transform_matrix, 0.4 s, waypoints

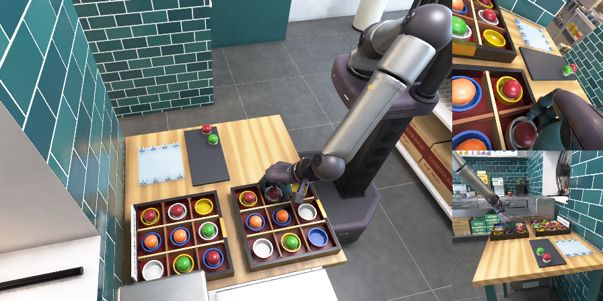R 451 345 38, 0 0 -100, 76 -65 0, 31, tips 15 15 124, 15 78 125, 6 44 71, -10 40 63, -21 39 58. Base. Camera 659 815 831, -8 -64 -77, -99 13 0
matrix: 0.653 0.757 -0.003 0.451 0.757 -0.653 0.000 0.345 -0.002 -0.002 -1.000 0.038; gripper: 0.031; thumb: 0.015 0.015 0.124; index: 0.015 0.078 0.125; middle: 0.006 0.044 0.071; ring: -0.010 0.040 0.063; little: -0.021 0.039 0.058
base: 0.000 0.000 0.000

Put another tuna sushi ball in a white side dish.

matrix: 0.653 0.757 -0.003 0.450 0.757 -0.653 0.000 0.345 -0.002 -0.002 -1.000 0.039; gripper: 0.038; thumb: 0.015 0.011 0.124; index: 0.015 0.084 0.125; middle: 0.006 0.044 0.074; ring: -0.010 0.040 0.065; little: -0.021 0.039 0.059
